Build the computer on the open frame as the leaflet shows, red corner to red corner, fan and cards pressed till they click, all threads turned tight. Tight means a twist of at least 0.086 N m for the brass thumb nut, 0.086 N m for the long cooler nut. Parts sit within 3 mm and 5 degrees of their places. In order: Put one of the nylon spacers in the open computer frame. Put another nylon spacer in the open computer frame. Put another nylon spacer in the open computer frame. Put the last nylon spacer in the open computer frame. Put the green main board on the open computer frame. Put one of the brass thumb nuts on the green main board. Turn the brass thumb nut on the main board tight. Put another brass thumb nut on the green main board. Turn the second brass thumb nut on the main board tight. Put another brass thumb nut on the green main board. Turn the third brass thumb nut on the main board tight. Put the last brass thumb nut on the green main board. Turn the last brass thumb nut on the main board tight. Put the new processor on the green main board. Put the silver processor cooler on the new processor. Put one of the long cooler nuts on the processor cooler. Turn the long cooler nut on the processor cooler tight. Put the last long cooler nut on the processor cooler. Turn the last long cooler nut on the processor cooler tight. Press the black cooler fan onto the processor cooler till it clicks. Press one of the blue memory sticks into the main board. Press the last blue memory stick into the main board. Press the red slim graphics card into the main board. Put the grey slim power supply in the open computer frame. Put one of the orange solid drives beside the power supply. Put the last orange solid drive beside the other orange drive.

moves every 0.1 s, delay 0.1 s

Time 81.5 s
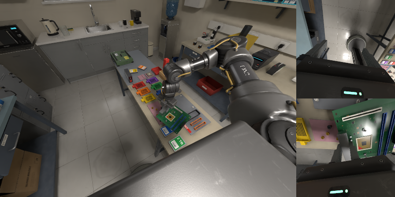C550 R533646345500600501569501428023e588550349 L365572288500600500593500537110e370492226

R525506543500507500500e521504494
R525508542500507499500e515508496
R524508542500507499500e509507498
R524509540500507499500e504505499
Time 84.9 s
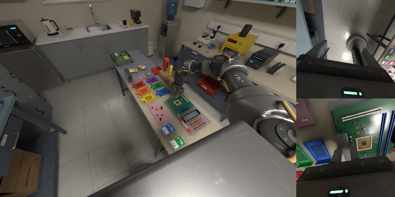C550 R562667390500600500548500412023e590564347 L365571288500600500593500537110e370492226

R500504499
R500504499
R500503499
R500501499
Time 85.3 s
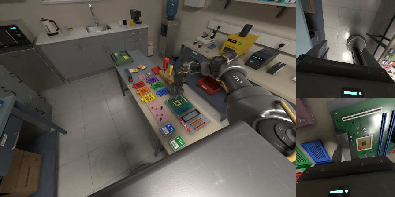C550 R562669390500600500548500412023e590565347 L365571288500600500593500537110e370492226

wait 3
R500501500500501500513
R500498499500500500500
R499484498500498500500
R497469497500496500505
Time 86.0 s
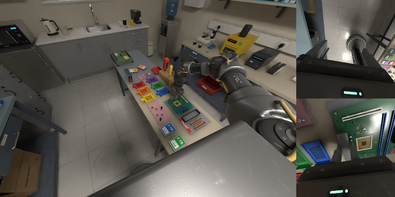C550 R562669390500600500547500412023e590566347 L365571288500600500593500537110e370492226

R494468492500490500500e507475501
R492477486499482499500e504480499
R486486481499472500500e503487500
R482493476500464500500e503490500
